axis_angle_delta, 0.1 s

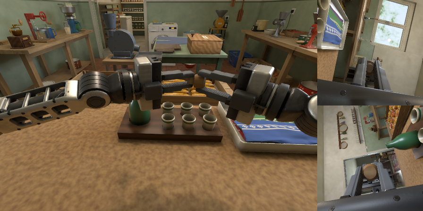R 472 8 1018, 41 91 0, -1 0 -100, 30. L 474 45 1018, 53 -85 0, 0 -1 100, 15. Base. Head 15 33. Camera 126 23 1166, 81 22 -54, 26 -97 0

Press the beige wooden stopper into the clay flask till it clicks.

right position: 0.0 0.0 0.0; rotation: -0.06 -0.12 0.99 0.1; gripper: 0.0
left position: 0.0 0.0 0.0; rotation: 0.16 0.67 -0.73 0.1; gripper: 3.8
base: 0.0 0.0 0.0
